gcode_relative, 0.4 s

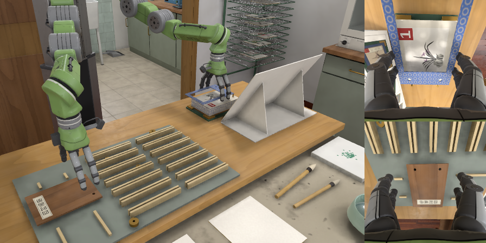R 441 -634 93, -1 3 -100, 87 -50 -2, 126, tips 19 -74 147, 18 74 146, -18 74 147, -18 -74 147. L 625 59 88, 0 0 -100, -87 50 0, 119, tips 19 68 148, 18 -67 147, -18 -67 147, -18 68 147. Base. Camera 979 -1184 651, -33 81 -49, 92 39 2

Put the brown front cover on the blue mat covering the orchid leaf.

T1 G91 G1 X-0.7 Y-9.4 Z-1.8 A-0.7 B-0.1 C-0.1 S126.1
T2 G91 G1 X-0.1 Y0.3 Z0.1 A0.0 B0.0 C0.0 S104.4
